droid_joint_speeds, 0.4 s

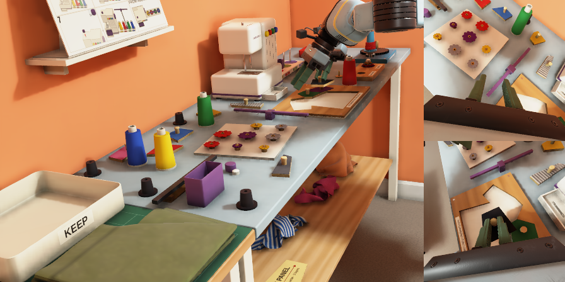R joints 104 13 -81 95 -110 58 9, 512 126 90, 19 60 -78, 95 -30 0, 14. L joints 140 62 -118 124 -126 77 94, 537 352 126, 55 27 -79, 44 -90 0, 36. Torso joints 376. Base. Camera 121 1890 551, 40 -85 -35, -92 -39 -10

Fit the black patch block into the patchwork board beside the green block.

[-0.12, -0.15, -0.09, -0.17, -0.13, -0.11, -0.02, 1.00, 0.00, 0.00, 0.00, 0.00, 0.00, 0.00, 0.00, 0.67, 0.000, 0.000, 0.000, 0.000]
